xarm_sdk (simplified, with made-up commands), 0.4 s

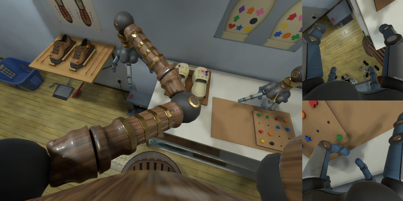R 542 -705 84, 0 0 -100, 100 2 0, 31, tips 0 -25 163, 144 0 160, 0 25 163, -146 0 157. L 633 127 257, 0 0 -100, 0 -100 0, 195, tips 0 110 179, 110 0 179, 0 -110 179, -110 0 179. Base. Camera 102 -3 856, 48 2 -87, 4 -100 0
right.set_servo_cartesian([542.4, -705.3, 84.1, 179.9, 0.0, 91.2])
right.set_gripper_position(134)
right.move_thumb(0.0, -25.3, 163.0)
right.move_index(143.7, 0.0, 159.7)
right.move_middle(0.1, 25.2, 162.7)
right.move_ring(-145.5, 0.0, 157.4)
left.set_servo_cartesian([633.0, 126.7, 256.7, 179.9, 0.1, -0.1])
left.set_gripper_position(850)
left.move_thumb(0.0, 109.7, 178.9)
left.move_index(109.8, 0.0, 178.8)
left.move_middle(0.0, -109.8, 178.8)
left.move_ring(-109.8, 0.0, 178.8)
base.move(0.0, 0.0, 0.0)

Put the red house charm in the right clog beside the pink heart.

right.set_servo_cartesian([484.1, -780.5, 63.9, 180.0, 0.1, 103.7])
right.set_gripper_position(135)
right.move_thumb(0.0, -25.6, 163.1)
right.move_index(146.4, 0.0, 157.0)
right.move_middle(0.1, 24.9, 162.7)
right.move_ring(-145.3, 0.0, 157.7)
left.set_servo_cartesian([633.4, 126.7, 257.9, 179.9, 0.0, -0.1])
base.move(0.0, 0.1, 0.0)
